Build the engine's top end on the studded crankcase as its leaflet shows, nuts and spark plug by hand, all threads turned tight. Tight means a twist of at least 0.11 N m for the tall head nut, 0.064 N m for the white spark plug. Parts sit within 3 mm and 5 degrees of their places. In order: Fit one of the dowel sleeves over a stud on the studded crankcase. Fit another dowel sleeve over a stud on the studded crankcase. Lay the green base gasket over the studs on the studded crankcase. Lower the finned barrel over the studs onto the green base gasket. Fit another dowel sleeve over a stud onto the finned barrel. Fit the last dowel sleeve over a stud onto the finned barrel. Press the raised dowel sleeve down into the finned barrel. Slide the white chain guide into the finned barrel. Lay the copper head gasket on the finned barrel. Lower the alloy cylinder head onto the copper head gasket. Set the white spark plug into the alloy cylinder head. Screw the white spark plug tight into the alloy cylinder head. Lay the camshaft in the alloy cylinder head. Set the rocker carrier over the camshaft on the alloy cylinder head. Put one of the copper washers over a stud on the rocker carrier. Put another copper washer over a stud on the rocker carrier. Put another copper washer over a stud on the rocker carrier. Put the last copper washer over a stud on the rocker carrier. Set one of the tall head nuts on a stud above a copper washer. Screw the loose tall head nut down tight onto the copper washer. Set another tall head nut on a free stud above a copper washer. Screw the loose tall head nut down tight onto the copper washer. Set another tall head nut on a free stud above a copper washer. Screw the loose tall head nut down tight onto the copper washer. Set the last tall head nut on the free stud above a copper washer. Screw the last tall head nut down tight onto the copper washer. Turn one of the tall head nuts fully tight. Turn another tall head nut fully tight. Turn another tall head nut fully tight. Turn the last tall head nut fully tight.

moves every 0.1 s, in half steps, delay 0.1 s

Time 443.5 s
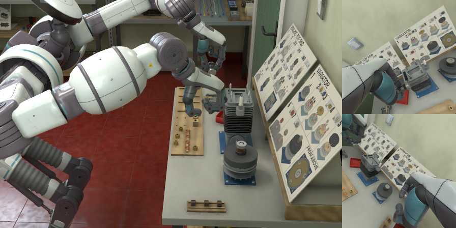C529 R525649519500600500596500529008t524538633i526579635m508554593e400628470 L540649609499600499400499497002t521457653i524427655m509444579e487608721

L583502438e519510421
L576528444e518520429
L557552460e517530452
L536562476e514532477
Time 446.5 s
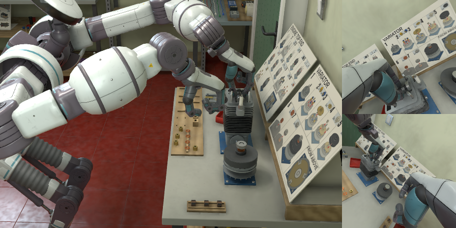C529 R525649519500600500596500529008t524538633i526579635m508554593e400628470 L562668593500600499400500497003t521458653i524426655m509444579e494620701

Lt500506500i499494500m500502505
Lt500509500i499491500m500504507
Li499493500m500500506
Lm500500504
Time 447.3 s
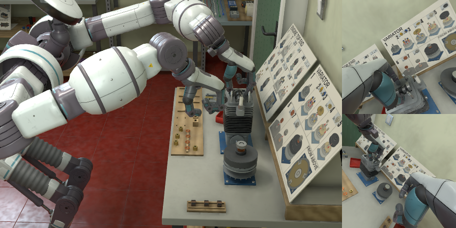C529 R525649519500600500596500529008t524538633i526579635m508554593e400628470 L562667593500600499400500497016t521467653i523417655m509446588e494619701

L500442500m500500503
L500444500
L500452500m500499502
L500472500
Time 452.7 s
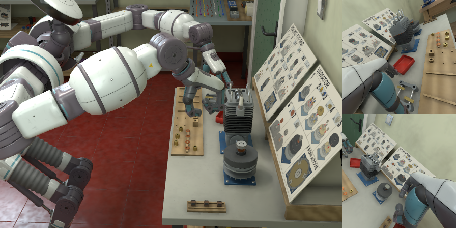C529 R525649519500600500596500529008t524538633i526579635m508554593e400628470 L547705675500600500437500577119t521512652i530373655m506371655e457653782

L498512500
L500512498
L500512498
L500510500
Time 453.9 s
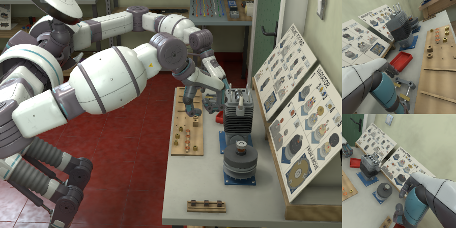C529 R525649519500600500596500529008t524538633i526579635m508554593e400628470 L547712675499600500437500577119t521512652i530373655m506371655e457655782

L500512500
L500512500
L500510500
L500506500
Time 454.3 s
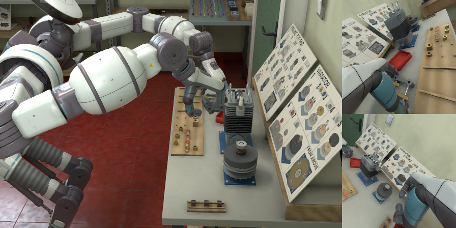C529 R525649519500600500596500529008t524538633i526579635m508554593e400628470 L547715675499600500437500577119t521512652i530373655m506371655e457657782

hold
hold
Lt500496501i500499500m500501500
Lt500493501i500503500m500504500
Lt500490501i500507500m500508500
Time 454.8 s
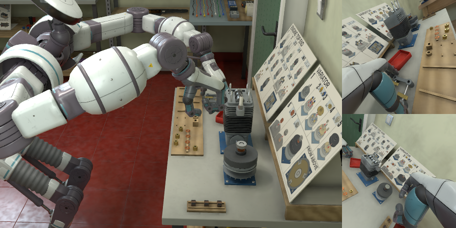C529 R525649519500600500596500529008t524538633i526579635m508554593e400628470 L547716675499600500437500577119t521511653i530373654m506372655e457657782

Lt500489500i500509500m500510500
Lt500489500i500510500m500511500
Lt500497500i500499500m500511500
Lt500499500i500501500m499500500
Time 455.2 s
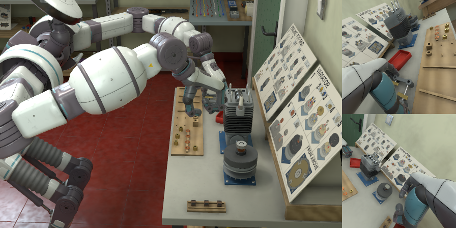C529 R525649519500600500596500529008t524538633i526579635m508554593e400628470 L547716675499600500437500577098t521500653i530381654m506384654e457657782

Lt500491501i499506501m500499500
Lt500482501i499513501m501500500
Lt501475501i499517502m501506500
Lm500507500
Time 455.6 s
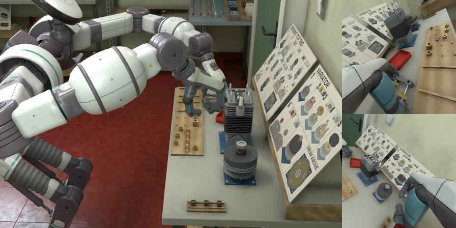C529 R525649519500600500596500529008t524538633i526579635m508554593e400628470 L546716675499600500437500577096t521499653i530381654m506384655e457657782

Lt501477500i499517501
Li499518501
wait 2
L500484500
L500468500
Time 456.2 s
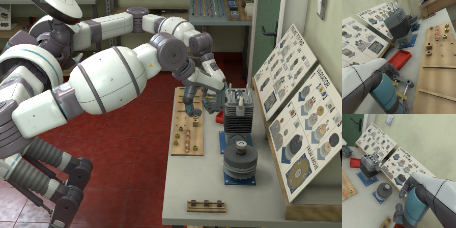C529 R525649519500600500596500529008t524538633i526579635m508554593e400628470 L547716675499600500436500577093t521498654i531381654m505387655e457657782

L502448498
L501430494e505472497
L502412487498498500500e511462492
L502402479e512460489
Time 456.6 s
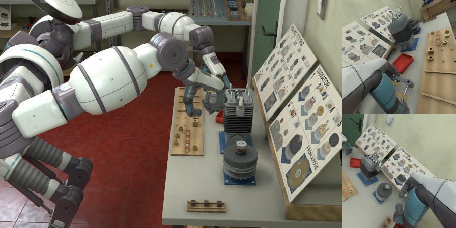C529 R525649519500600500596500529008t524538633i526579635m508554593e400628470 L547704674499600500436500577093t521497654i531381654m505387655e458651781

L504400471500498500500e524460477
L507402462e531458469
L509406453500496500500e534460465
L510408447500496500500e535458460
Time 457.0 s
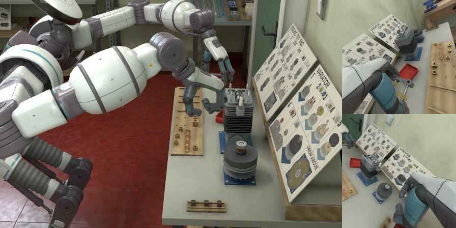C529 R525649519500600500596500529008t524538633i526579635m508554593e400628470 L548685668499600499435500576093t521497654i531381654m505387655e462645777

L510414439e538456454
L510420431500498500500t503478500i498517501m501504500e540456447
L513428422500496500500e543458440
L514434420502496498500e544462434
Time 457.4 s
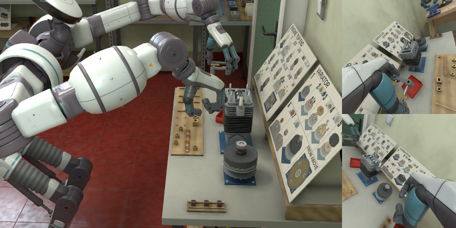C529 R525648519500600500596500529008t524538633i526579635m508554593e400627470 L550667655499600499434500575093t521497654i531381654m505387655e470635767

L515440413e543460428
L514444409500498498500e540458425
L514450407e537466423
L513458405500496500500e538468415
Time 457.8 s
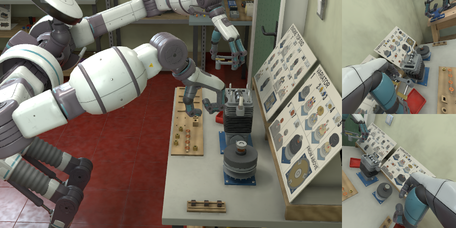C529 R525649519500600500596500529008t524538633i526579635m508554593e400628470 L554653634499600499432500573093t522497654i531381654m505387655e482625747

L515466403e534468414
L516472399500498498500e530474414
L516482399500496498500e527476411
L516492399e524482409
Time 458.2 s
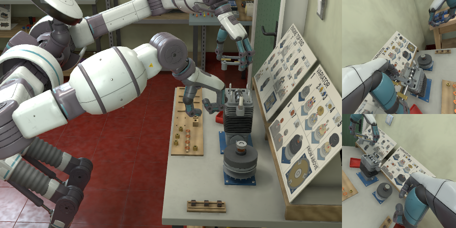C529 R525649519500600500596500529008t524538633i526579635m508554593e400628470 L557646613498600499430499572093t522497654i531381654m505387655e489619727

L514512409e521498422
L513526424499498496500e518508437
L510534449t500478500e512514461
L504530471498500498500e507512482
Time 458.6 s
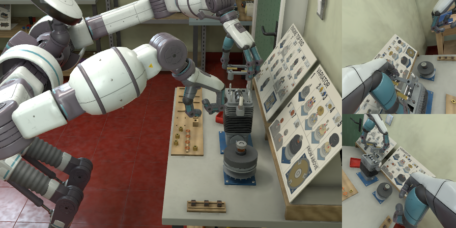C529 R525649518500600500596500529008t524538633i526579635m508554593e400628470 L560649596499600500429499571093t522497654i531381654m505387655e492619715

L502520491
L500506500
hold
hold
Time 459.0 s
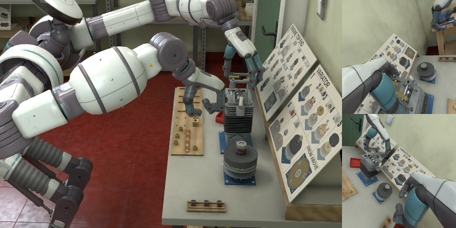C529 R525649519500600500596500529008t524538633i526579635m508554593e400628470 L561653592499600499429500571093t522497654i531381654m505387655e493621712

hold
L500500500
L500502500502498500500
L498506500
L498506500504500497500
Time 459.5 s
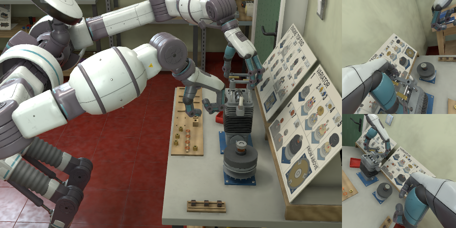C529 R525649519500600500596500529008t524538633i526579635m508554593e400628470 L561654592499600499429500570093t522497654i531381654m505387655e493621712

L500508500
L500508500
L498508500500498500500
L498508500
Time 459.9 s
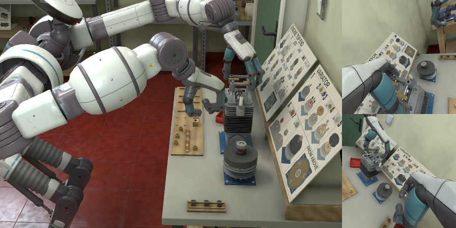C529 R525649519500600500596500529008t524538633i526579635m508554593e400628470 L561656592500600501429500570093t522497654i531381654m505387655e493621712

L500508500
L500508500
L500508500
L500506500
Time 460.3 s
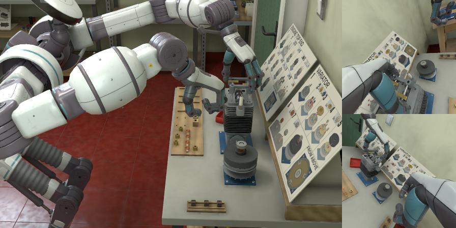C529 R525649519500600500596500529008t524538633i526579635m508554593e400628470 L561658592500600501428499570093t522497654i531381654m505387655e493622712

L500502500
hold
hold
L500510500i497518502m502504500
L500522500502500500500
